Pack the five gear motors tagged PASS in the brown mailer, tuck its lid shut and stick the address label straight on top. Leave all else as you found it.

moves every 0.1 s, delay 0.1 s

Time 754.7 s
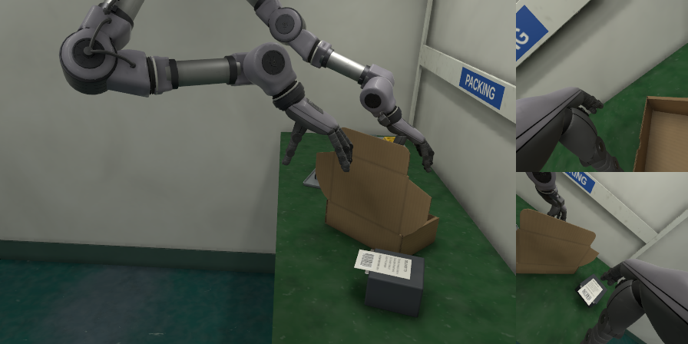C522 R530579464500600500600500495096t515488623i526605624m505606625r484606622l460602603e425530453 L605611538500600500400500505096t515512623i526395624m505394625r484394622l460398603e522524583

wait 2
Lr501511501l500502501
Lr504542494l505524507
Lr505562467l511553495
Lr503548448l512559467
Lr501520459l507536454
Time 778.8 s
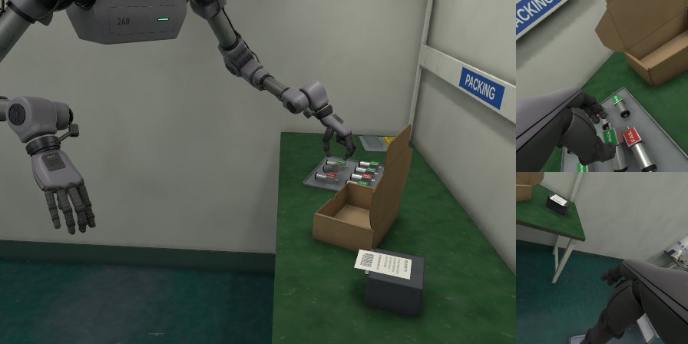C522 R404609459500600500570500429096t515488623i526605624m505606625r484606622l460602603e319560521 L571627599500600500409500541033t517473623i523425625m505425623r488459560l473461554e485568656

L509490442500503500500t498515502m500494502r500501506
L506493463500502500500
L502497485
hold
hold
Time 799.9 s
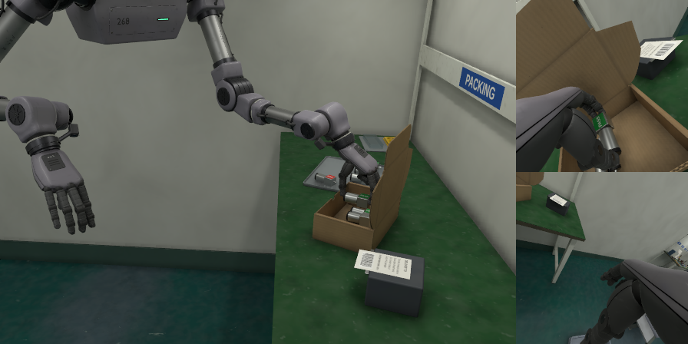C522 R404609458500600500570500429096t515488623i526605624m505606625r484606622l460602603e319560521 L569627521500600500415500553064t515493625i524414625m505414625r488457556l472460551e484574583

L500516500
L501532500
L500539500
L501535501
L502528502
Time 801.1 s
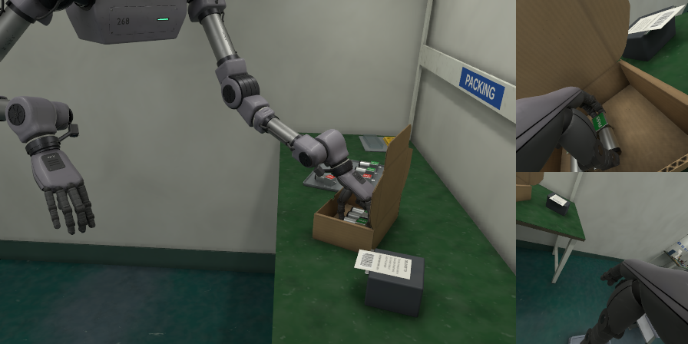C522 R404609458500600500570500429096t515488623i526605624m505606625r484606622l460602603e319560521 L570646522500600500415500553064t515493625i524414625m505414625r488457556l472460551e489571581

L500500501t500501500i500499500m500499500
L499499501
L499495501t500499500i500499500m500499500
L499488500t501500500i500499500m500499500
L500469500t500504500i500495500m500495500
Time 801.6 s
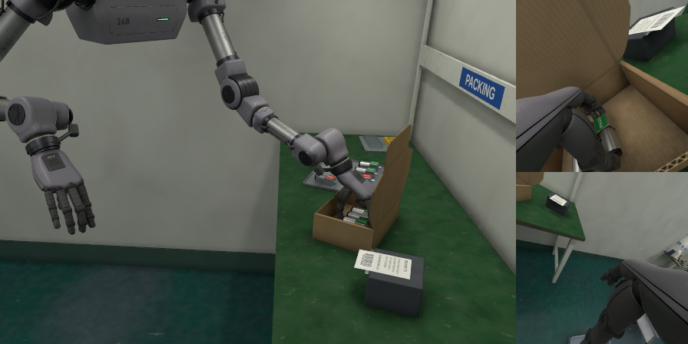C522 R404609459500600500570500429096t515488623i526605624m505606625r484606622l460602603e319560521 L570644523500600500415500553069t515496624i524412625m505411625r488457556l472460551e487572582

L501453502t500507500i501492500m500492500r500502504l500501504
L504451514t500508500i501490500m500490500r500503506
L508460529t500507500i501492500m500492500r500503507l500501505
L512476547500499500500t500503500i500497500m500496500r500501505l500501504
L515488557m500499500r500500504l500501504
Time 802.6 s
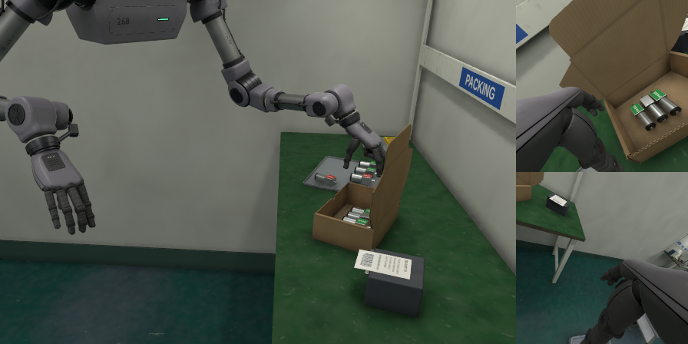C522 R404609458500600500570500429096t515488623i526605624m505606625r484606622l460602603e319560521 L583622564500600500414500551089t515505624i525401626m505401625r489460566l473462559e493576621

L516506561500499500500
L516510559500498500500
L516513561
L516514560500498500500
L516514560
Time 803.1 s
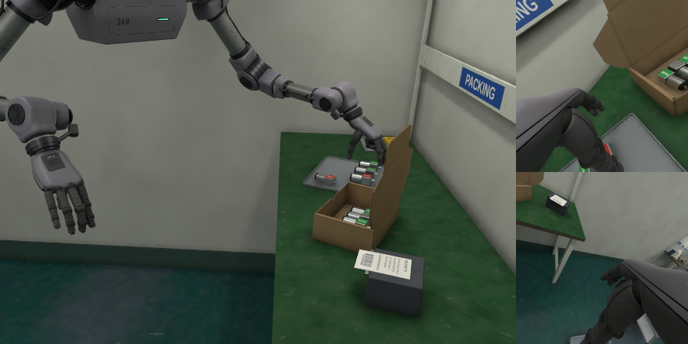C522 R404609459500600500570500429096t515488623i526605624m505606625r484606622l460602603e319560521 L592627595500600500413500549089t515505624i525401626m505401625r489460566l473462559e499566645

L516515560
L515514555500499500500
L510509536
L504503514
hold
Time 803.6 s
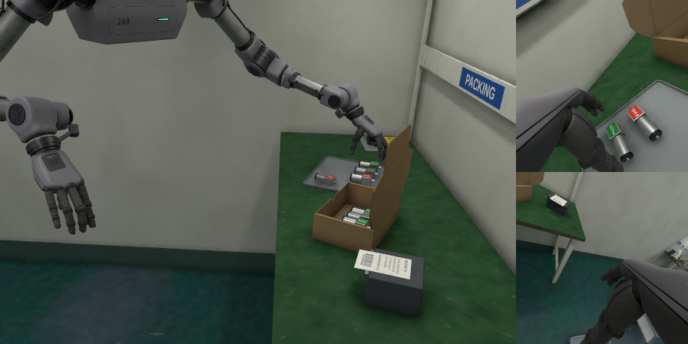C522 R404609459500600500570500429096t515488623i526605624m505606625r484606622l460602603e319560521 L599632617500600499412500547089t515505624i525401626m505401625r489460566l473462559e504559652

L499500499
L500504500t500499500i500501500m500502500
L500521499t500495500i500505500m500505500
L500537497t500492500i499508500m500508500
L499536497t500490500i499509500m500510500
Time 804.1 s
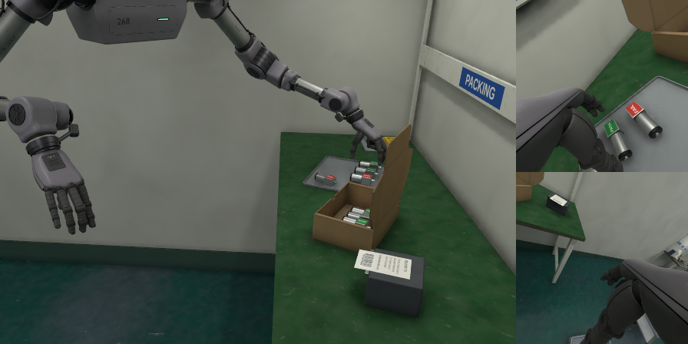C522 R404609459500600500570500429096t515488623i526605624m505606625r484606622l460602603e319560521 L599640616500600499412500547079t515500625i525407626m505406625r489460566l473462559e504563646

L500523498t500490500i499510500m500510500
L501509501t500489500i499510500m500510500
Lt500494500i500501500m500502500
Lt500492500i500499500r500500499l500500499
Lr500500498
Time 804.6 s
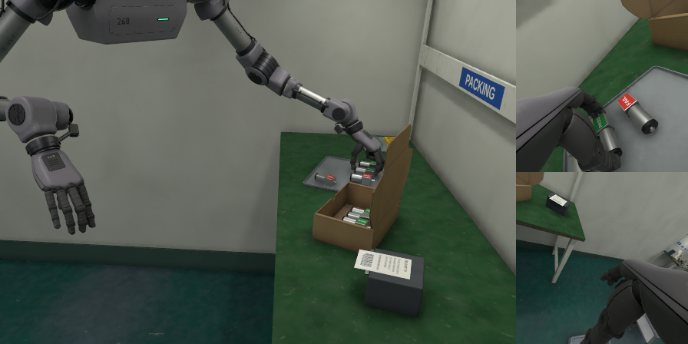C522 R404609458500600500570500429096t515488623i526605624m505606625r484606622l460602603e319560521 L599646616500600499412500547068t516495624i524413626m505413626r489460566l473462559e505564641

L499502500i500501500l500500498
Lt499494500r500500498
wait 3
L499499500
L500486500
L499471499
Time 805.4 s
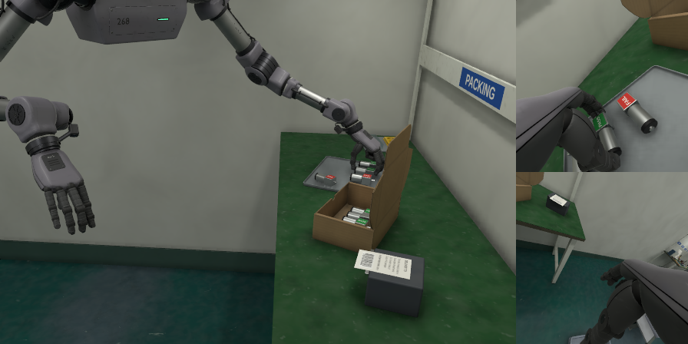C522 R404609458500600500570500429096t515488623i526605624m505606625r484606622l460602603e319560521 L599645616499600500412500547067t515494624i524412626m505412626r489460563l473462557e505564643

L498461491t500491500i500505500m500506499
L494462479t501490500i500506500r500499499l500500499
L489472461t501488500i500506500m500507499
L485482448500501500500t501487500i500506500m500507499
L482488440t501485500i500507500m500508499
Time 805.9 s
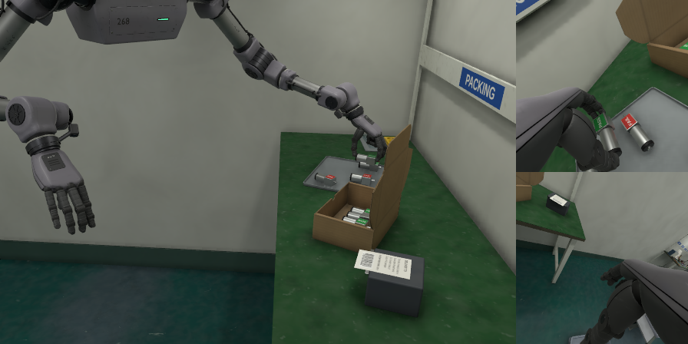C522 R404609459500600500570500429096t515488623i526605624m505606625r484606622l460602603e319560521 L595629605500600500412500547066t514494624i524413625m505413625r489459562l473462556e500564648

L483489441500502500500t501484499i500508500r500500499
L483489441
L484489441t502482499i499509500m500510499l500499499
L483491440500501500500
L483494440500502500500t502480499i499510500m500511499r500500499
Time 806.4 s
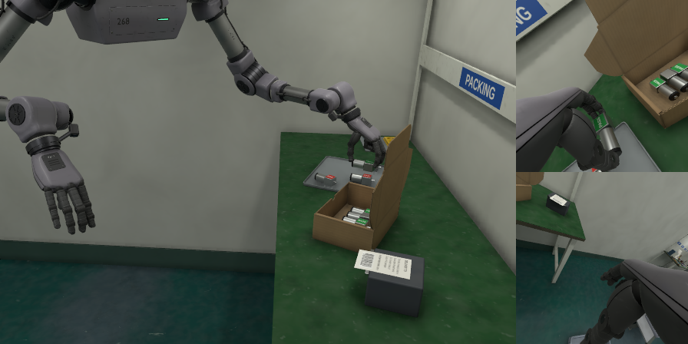C522 R404609459500600500570500429096t515488623i526605624m505606625r484606622l460602603e319560521 L585624575500600500413500549065t515493624i524413625m505413625r489459561l473461556e494575628

L482498440t501478498l500500499
L482501440t501477498i499511499m500512498
L483503440500501500500
L483505440500502500500t502475498i499512500m500513498r500499499l500500499
L483505441t502473497i499512500
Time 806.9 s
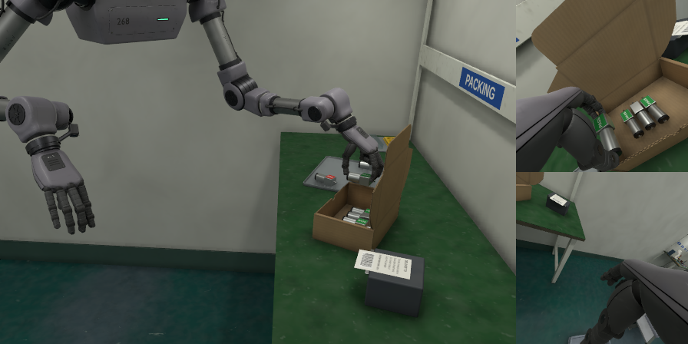C522 R404609458500600500570500429096t515488623i526605624m505606625r484606622l460602603e319560521 L575624544500600500414500551065t514493624i524414625m505414625r488459560l473461554e486578600

L482505440
L482505440499501500500t503471496i499514499m500515497r500500499
L484505444499502500500
L490503466t503469495i499515499m500516497l500499499
L496501486
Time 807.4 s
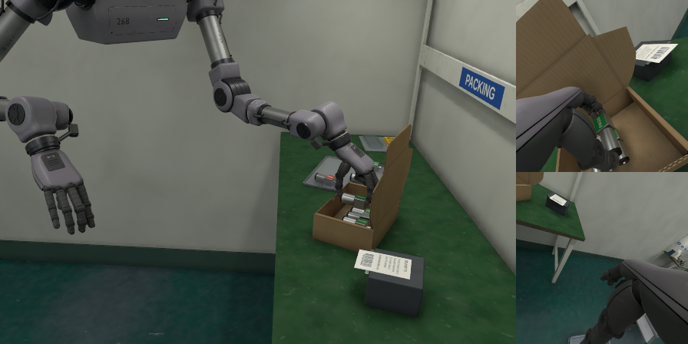C522 R404609458500600500570500429096t515488623i526605624m505606625r484606622l460602603e319560521 L565626515500600500415500553064t515493624i524414626m505414625r488458559l473461554e482572578

Lt503467495i499516499m500517497r500500499
Lt503466494i499517498
Lt503465494m500518497
Lt503463493i499518498m500518496l500500499
L500508501
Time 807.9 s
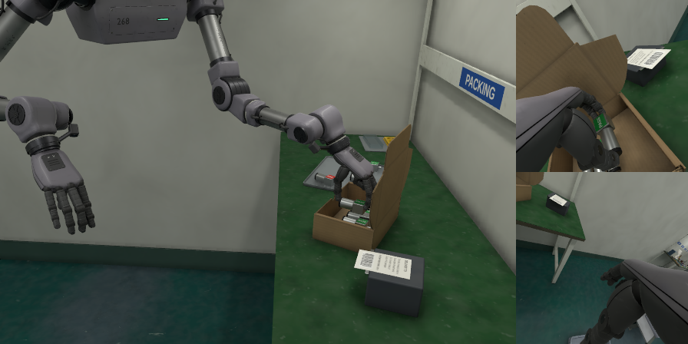C522 R404609458500600500570500429096t515488623i526605624m505606625r484606622l460602603e319560521 L565627514500600499415500553064t515493624i524414625m505414625r488458558l472460553e482572578

L500524501t503461492i499519498m500519496r500499499
L500536501
L501537501t504459491i499520498m500520495
L502533502
L502524503t504457490i498521498m500522495r500500499l500499499
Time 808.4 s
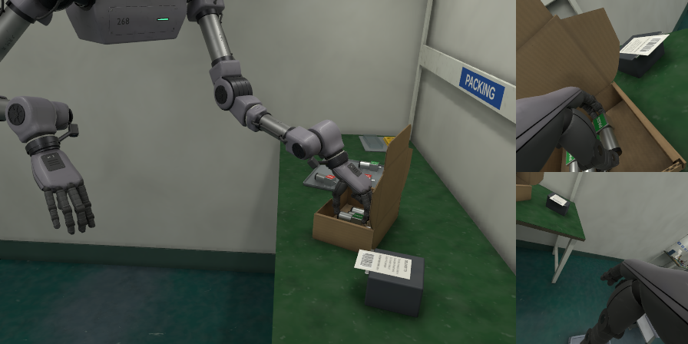C522 R404609459500600500570500429096t515488623i526605624m505606625r484606622l460602603e319560521 L565641514500600500415500553064t515492625i524414625m505414625r488457557l472460552e485571577

L502515503
L501506501
hold
hold
Lt503467494i499516499m500516497
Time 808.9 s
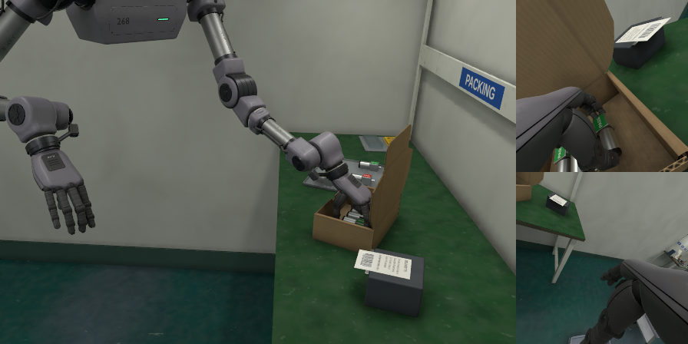C522 R404609458500600500570500429096t515488623i526605624m505606625r484606622l460602603e319560521 L566646515500600499415500553064t515493624i524414625m505414625r488457556l472459551e487570576

L499502501t501489500i500505500m500506500
L499501501t500501500i500499500m500500501
L499500501m500499500
L499496501i500499500
L499488501t500499500i500499500m500499499
L500469500t500502500i500497500m500497500
L501454502t500507500i501494500m500494500r500501503l500501502
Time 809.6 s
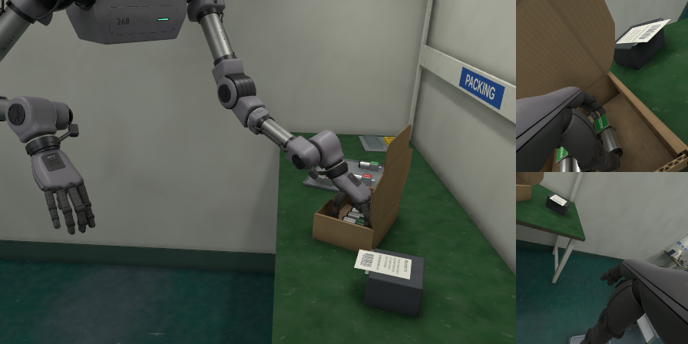C522 R404609459500600500570500429096t515488623i526605624m505606625r484606622l460602603e319560521 L566642515500600500415500553068t515495624i524412625m505412625r488457556l472459551e484571578

L504453513501499500500t500508500i501492500m500491500r500502506l501502505
L508461528t500508500i501491500m500490500r500502506l501502506
L514476545500498500500m500494500r500501505l500502505
L517489555500498501500i500498500m500498500r500501504l500501503
L518497560500498501500i500501500m500501500r500500503l500500502
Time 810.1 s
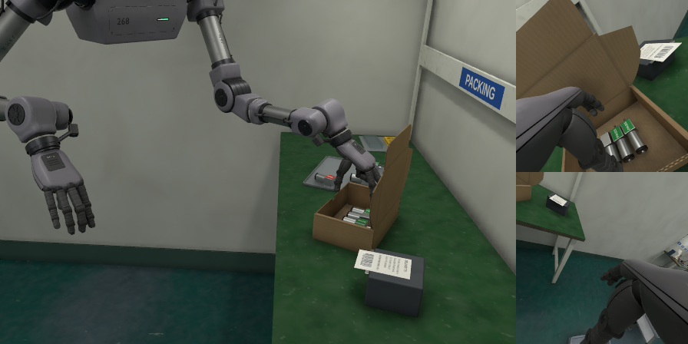C522 R404609458500600500570500429096t515488623i526605624m505606625r484606622l460602603e319560521 L570623528501600500414501551091t515506624i525400625m505400625r489460563l473462558e484577591

L519497560500498500500
L519497561500497500500l500500501
L518497559
L518498559500498500500
L518499559500498500500
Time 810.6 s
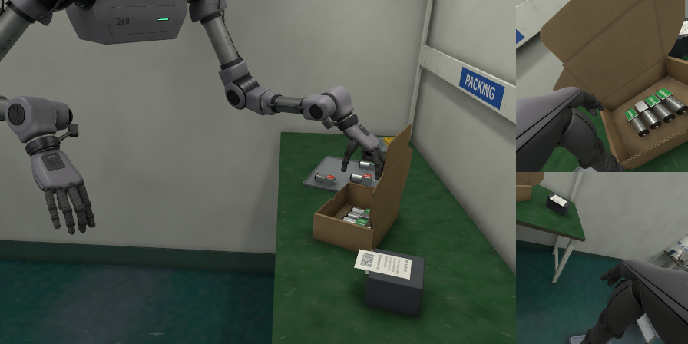C522 R404609459500600500570500429096t515488623i526605624m505606625r484606622l460602603e319560521 L581622559500600499412500548090t515506624i525401625m505401625r489460566l473462559e492577618

L519502561501497500500
L518505559
L518509558500498500500
L518511560500497500500
L518511560500497500500
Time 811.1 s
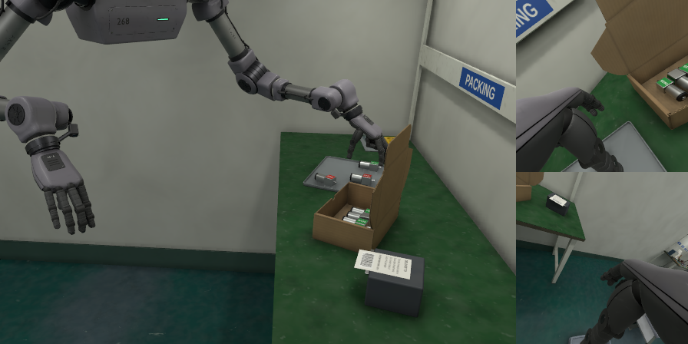C522 R404609459500600500570500429096t515488623i526605624m505606625r484606622l460602603e319560521 L591624589500600500411500545090t515506624i525401625m505401625r489460566l473462559e499568642

L518511559500498500500
L518511558500498500500
L518512559500497500500
L518512558
L517511554500498499500
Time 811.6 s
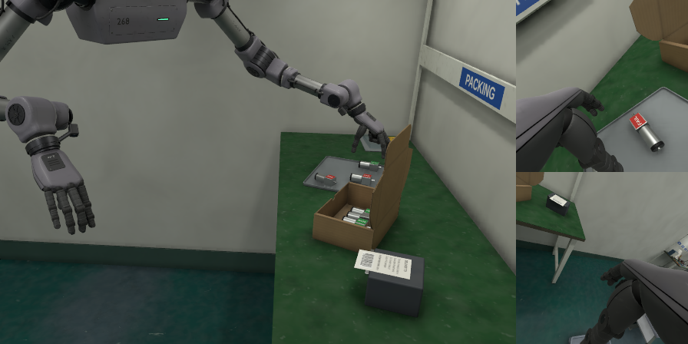C522 R404609459500600500570500429096t515488623i526605624m505606625r484606622l460602603e319560521 L601630620500600500409500541090t515506624i525401625m505401625r489460566l473462559e506557653

L511506535
L504502512501499500500
L500501500
hold
L500503500t500498500i500502500m500502500
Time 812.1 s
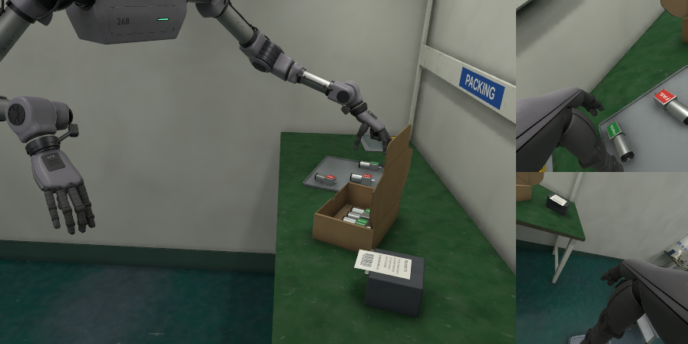C522 R404609458500600500570500429096t515488623i526605624m505606625r484606622l460602603e319560521 L606632631500600500408500539090t515506624i525401625m505401625r489460566l473462559e508555653

L500521500t500495500i499505500m500505500
L500538499t500492500i499508500m500508500
L499537497t500490500i499510500m500510500
L499523498t500490500i499510500m500511500
L500510500t500489500i499510500m500511500
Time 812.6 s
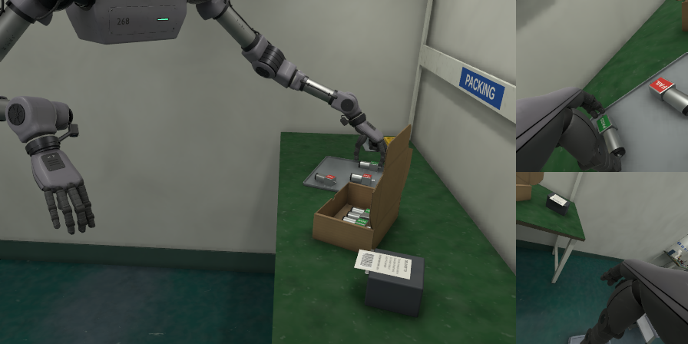C522 R404609458500600500570500429096t515488623i526605624m505606625r484606622l460602603e319560521 L606645631500600500408500539069t515496625i524412625m505411625r489460566l473462559e512559640

Lt500494500i500503500m500502500
Lt501476499i499509500m500508499r500500498l500500498
Lt502460494i499516499m500515497r500500497
Lt503456491i499519498m500518496r500500497l500500497
Lr500500497
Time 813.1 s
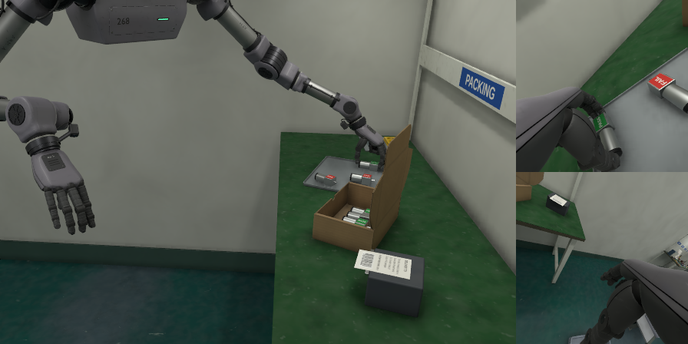C522 R404609459500600500570500429096t515488623i526605624m505606625r484606622l460602603e319560521 L606646631500600500408499539064t515494624i524414625m505414625r489460563l473462558e513559639

Lt503459492r500500497l500500498
Lr500500497l500500498
Lr500499497l500500498
L498500500
L499486501t502459491r500499498l500499498
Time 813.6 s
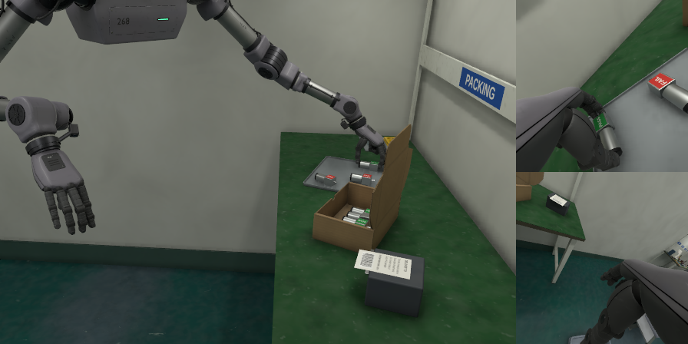C522 R404609459500600500570500429096t515488623i526605624m505606625r484606622l460602603e319560521 L606645631499600500408499539064t515493625i524414625m505414625r488459559l473462554e513559639

L499469499
L496459487r500499498l500499498
L491463471
L485475453499502500500
L482484442t505460492m500519496l500499499
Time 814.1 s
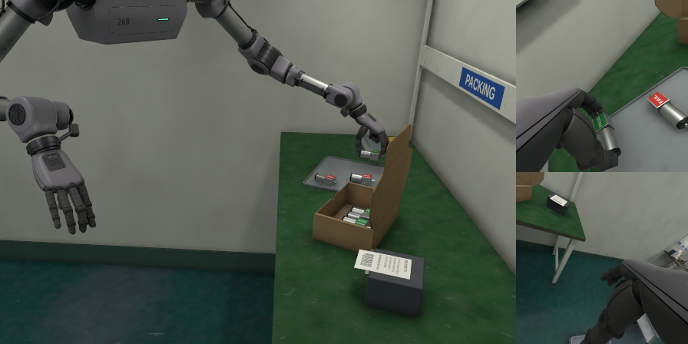C522 R404609459500600500570500429096t515488623i526605624m505606625r484606622l460602603e319560521 L603631624500600501408500539064t513492624i524414625m505413625r488458556l473461552e505558653

L479489436499503500500
L479491437
L480490437500503500500
L481490437500503500500
L480490435
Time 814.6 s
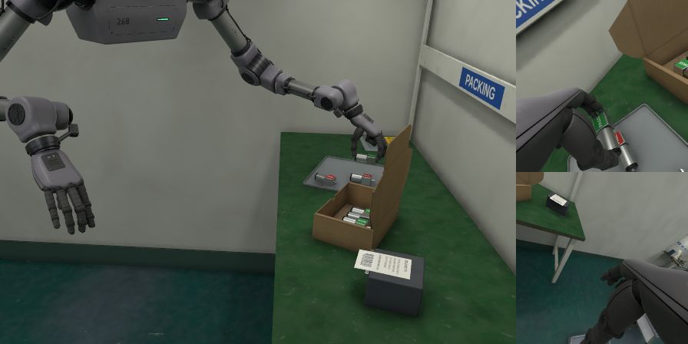C522 R404609459500600500570500429096t515488623i526605624m505606625r484606622l460602603e319560521 L591625592500600500410500544064t514493625i524414625m505414625r488458556l472460551e498569640

L480492436499502500500
L480495436499503500500
L480498436500503500500
L479501436500503500500
L479503435t506459491r500499500l500499500
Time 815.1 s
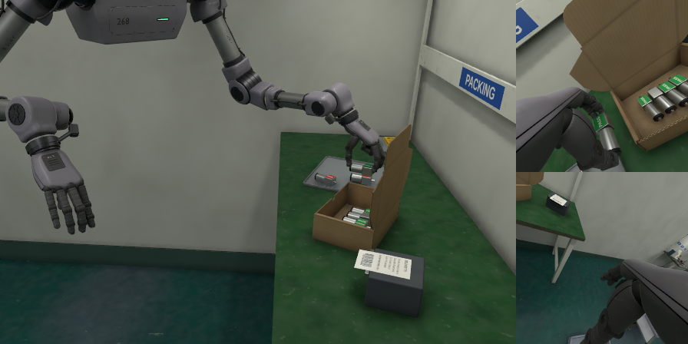C522 R404609459500600500570500429096t515488623i526605624m505606625r484606622l460602603e319560521 L580622559500600500412500547064t514493625i524414625m505414625r488458556l472460551e489578613

L479505437500502501500
L480505436500503500500
L480505436500503500500
L480505437500502500500
L480505437500502500500
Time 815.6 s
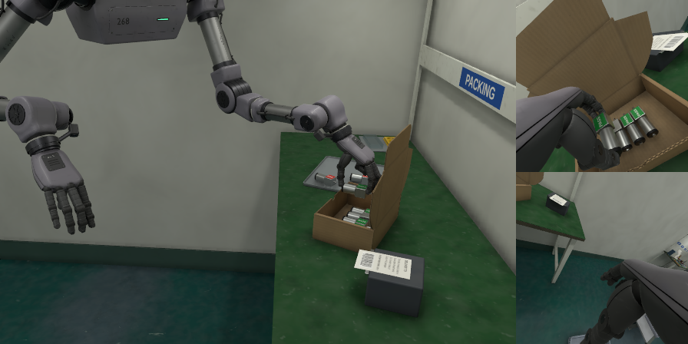C522 R404609458500600500570500429096t515488623i526605624m505606625r484606622l460602603e319560521 L568625527500600500414500551064t516492625i524414625m505414625r488457556l472459551e482575585

L481504440499502500500
L487502462499502500500
L495500486t503460491i498520498
hold
hold
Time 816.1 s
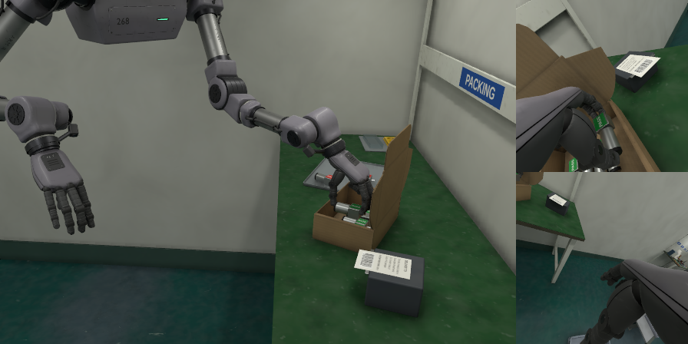C522 R404609459500600500570500429096t515488623i526605624m505606625r484606622l460602603e319560521 L561626507500600500415500553064t515492625i524414625m505414625r488457556l472459551e480571573

hold
hold
L500516501
L500532501
L500539501
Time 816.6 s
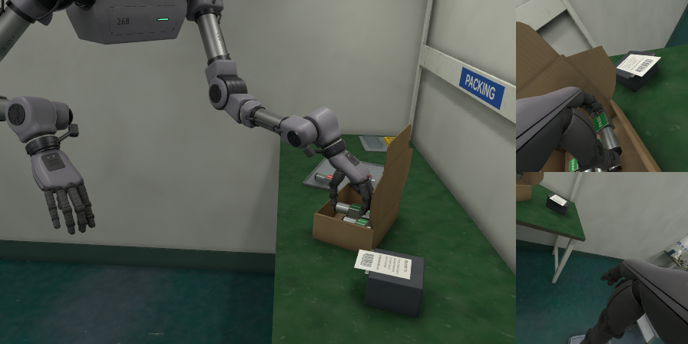C522 R404609458500600500570500429096t515488623i526605624m505606625r484606622l460602603e319560521 L561631507500600500415500553064t515492625i524414625m505414625r488457556l472459551e481570573

L501535501
L502528501
L501520502
L501511501
hold
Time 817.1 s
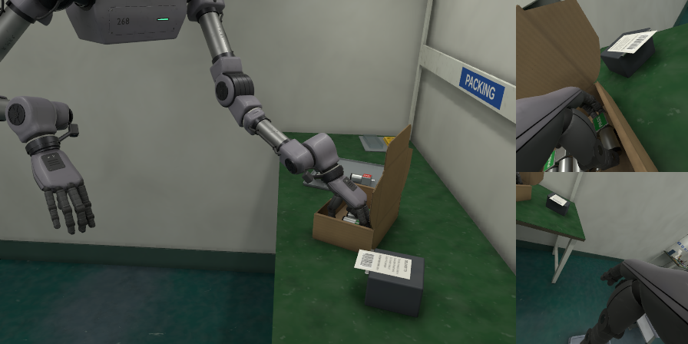C522 R404609459500600500570500429096t515488623i526605624m505606625r484606622l460602603e319560521 L561646508500600500415500553064t515492625i524414625m505414625r488457556l472459551e485567572

hold
hold
R500503502501498500500t500502501i500499501m500498500r500498500l500499501 Lt502469495i499515499m500514497
R501506504502496500500t500501500i500499500m500499500r500496500l501497501 L500500501t500489500i500505500m500505500
Rt500511503i500494502m500497501 L499499501t500501500i500499500m500499500
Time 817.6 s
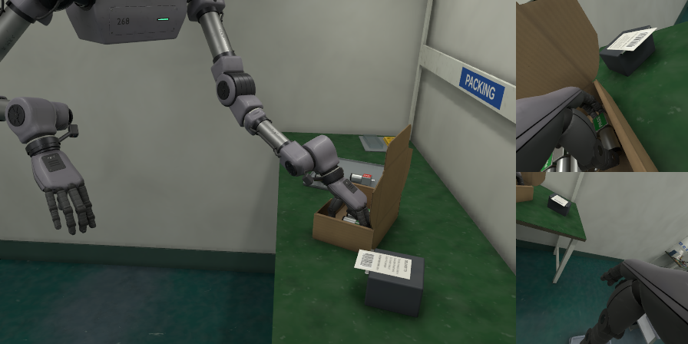C522 R404611459500600501572501431096t515489623i526603625m505605625r484604622l461600604e319560521 L561646508500600500415500553065t515493625i524413625m505413625r488457556l472459551e485567571

R500502501t500502501i500499500m500497500 L500498501
L500494500i500499500
L500487499t501500500i500499500m500499500
L500470499t500502500i500497500m500497500
L498454500500500499500t500506500i501494500m500494500r500501503l500501502
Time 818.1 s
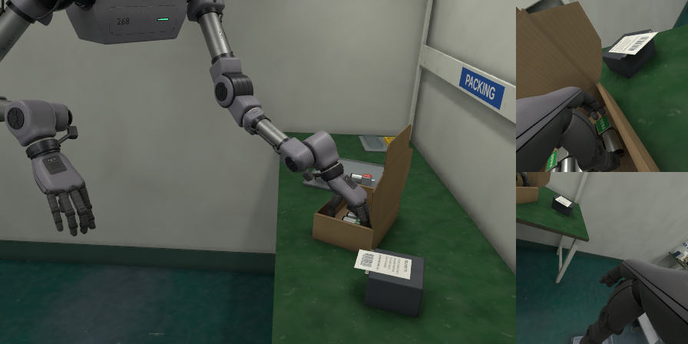C522 R404611460500600502573501432093t515492624i525598627m505602625r484602622l461599604e319560521 L561640508500600499415500553070t515495624i524411625m505411625r488457556l472459551e483569573

L489450506496503497500t500508500i501492500m500491500r500502506l501502505
L476455513492507495500t500508500i501490500m500490500r500503507l501502506
L461470522487512492500t500508500m500490500r500502506l500502505
L453482525483515490500i500496500r500501504l500501503
L449488528481516489500i500497500l500500502
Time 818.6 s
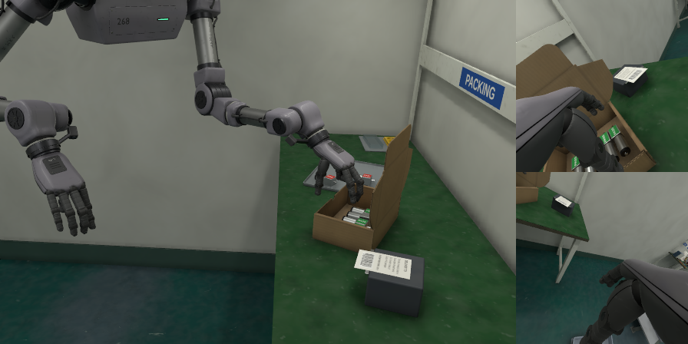C522 R404611460500600502573501432093t515492624i525598627m505602625r484602622l461599604e319560521 L548620515509598481425519563096t515508624i526398625m505396626r489460565l473462558e462580589

L448487529480516488500i500499500m500501500
L449487528480516488500i500501500l500500501
L449488528480516488500
L451489527480516489500
R501500500 L452488527481516489500
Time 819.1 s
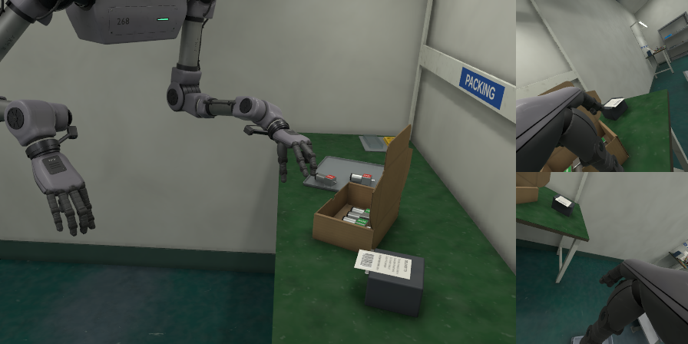C522 R404611459500600502573501432093t515492624i525598627m505602625r484602622l461599604e319560521 L522613529518582445452555568094t515508624i525402627m505397626r489460565l473462559e439582620

L459490524483514491500
L466492519486511493500
L471494516487510494500
L472495515488510494500
L473495516489510494500
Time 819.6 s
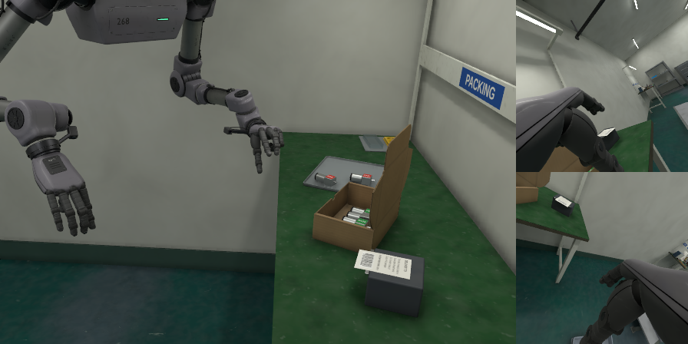C522 R404611459500600502573501432093t515492624i525598627m505602625r484602622l461599604e319560521 L504607538514563424475577559094t515508624i525402627m505397626r489460565l473462559e442576649

L475495516490509495500
L475495515489509495500
L484503507487511493500
L495515496484513490500
L502516491486511492500
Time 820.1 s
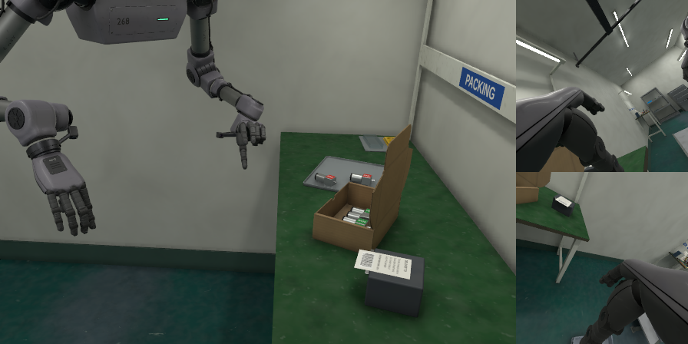C522 R404611460500600502573501431093t515492624i525598627m505602625r484602622l461599604e319560522 L494607543506544410494590543094t515508624i525402627m505397626r489460565l473462559e453573657

hold
L501504500498502500500
hold
hold
L500500500
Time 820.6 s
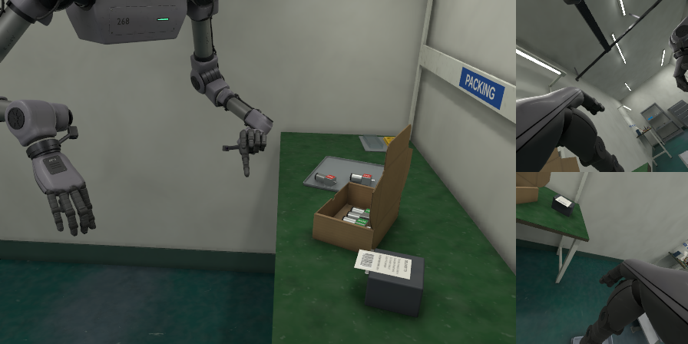C522 R405611460500600502573501431093t515492624i525598627m505602625r484602622l461599604e319560522 L495609541503537407499593537094t515508624i525402627m505397626r489460565l473462559e456576652

hold
R500499500
R500495500e500495500 L500495500e500495500
R500488500e500488500 L500488500e500488500
R500481500e500481500 L500481500e500481500
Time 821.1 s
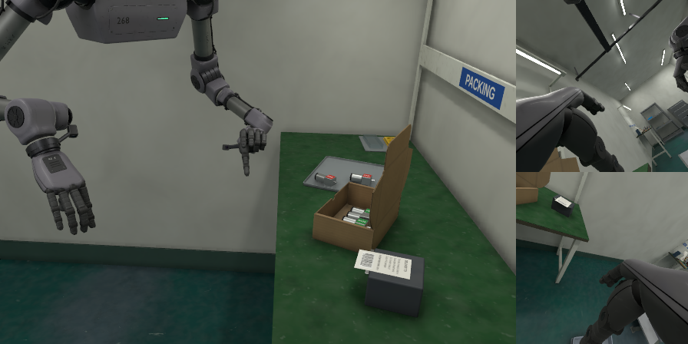C522 R404609460500600502573501431093t515492624i525598627m505602625r484602622l461599604e319558521 L494606541502537407499593537094t515508624i525402627m505397626r489460565l473462559e456573653

R500475500e498475497 L500475500e500477502
R500473500e497474496 L500474500e500477502
R500475500e498475497 L500475500e500477502
R500477500e500477499 L500477500e500478500
R500480500e501479501 L500479500e500479499
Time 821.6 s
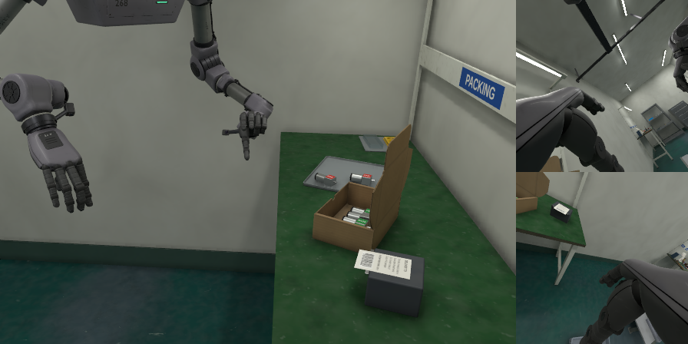C522 R404596460500600502573501432093t515492624i525598627m505602625r484602622l461599604e318545520 L494593541502537407499593537094t515508624i525402627m505397626r489460565l473462559e456561654

R500479500e500479500 L500479500e500479500
R500479500e500479501 L501479499e500479499
R500479500e500479500 L500479500e500478499
R500479500e501479501 L500479500e500478500
R500481500e502480502 L500481500e500479499
